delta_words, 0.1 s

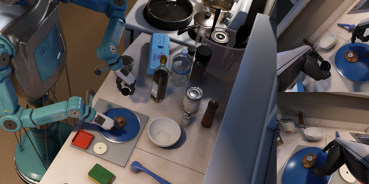R -28 1372 937, 34 83 44, 77 2 -63, 44, tips 15 6 124, 15 87 126, 7 44 74. L 23 1304 1074, 0 100 0, -92 0 40, 21, tips 15 -22 125, 15 -70 125, 6 -45 63. Camera 1448, 5 77 63, 100 -6 0

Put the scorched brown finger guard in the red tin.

R right 2 up 3 away 6 tipnear 4 cw 2 tipleft 3 close 1t500500500i500500500 L right 4 up 2 away 18 cw 6 close 15t501483496i502515497m500500500
